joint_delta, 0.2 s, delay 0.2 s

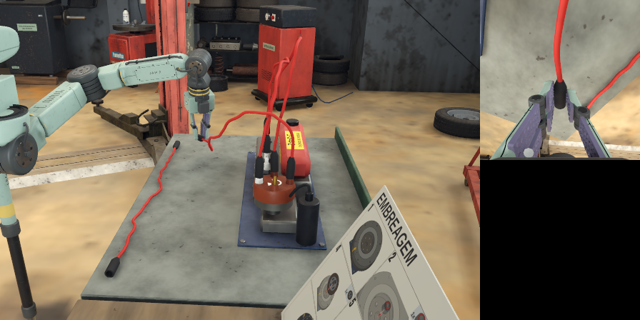R joints -80 105 80 87 -92 -105 56, 664 368 84, -4 23 -97, -89 -46 -7, 17. Torso joints 609. Base. Camera 869 -1044 573, -5 92 -38, 100 6 1

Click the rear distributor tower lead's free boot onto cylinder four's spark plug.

R498501491497490503492483
